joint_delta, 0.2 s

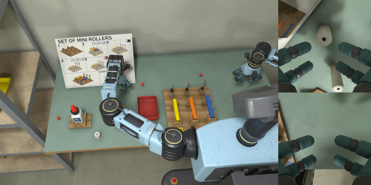R joints 94 54 -93 105 -87 90 -39, 468 -220 987, 0 0 -100, 0 -100 0, 28, tips 19 -22 109, 19 22 109, -19 22 109, -19 -22 109. L joints 79 59 -86 67 87 -83 53, 538 441 903, 0 0 -100, -71 -71 0, 38, tips 19 27 111, 19 -27 111, -19 -27 111, -19 26 111. Torso joints 707. Base. Camera -212 357 1992, 54 -2 -84, -6 -100 -2

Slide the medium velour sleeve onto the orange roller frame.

R500500500500500500500501t500500500i500500500m500500500r500500500 L487494498491499515497501t500501500i500500500m500501500r500500500 B500500500
